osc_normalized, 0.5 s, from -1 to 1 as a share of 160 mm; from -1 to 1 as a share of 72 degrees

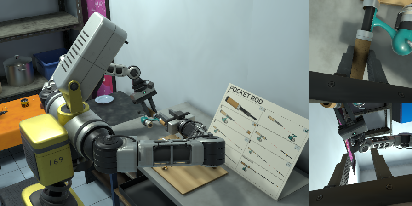R 458 76 170, 2 100 0, -100 2 -3, 38. L 511 272 73, 19 -39 -90, -98 2 -21, 25. Base. Camera -353 -1099 936, 48 75 -45, 83 -55 -3

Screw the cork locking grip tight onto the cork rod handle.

[0.010, -0.017, -0.135, -0.198, -0.647, 0.091, 0.57, 0.002, 0.001, -0.004, 0.000, 0.000, 0.000, 0.99, 0.000, 0.000, 0.000]
